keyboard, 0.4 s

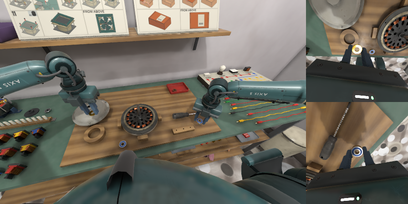R 247 444 317, -1 100 0, 86 0 -51, 33. L -266 337 287, 0 100 0, 100 0 1, 28. Base. Camera 520, 0 70 71, 100 0 0

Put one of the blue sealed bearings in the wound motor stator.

R> a82 r35 w9 q11 x10 L> x9
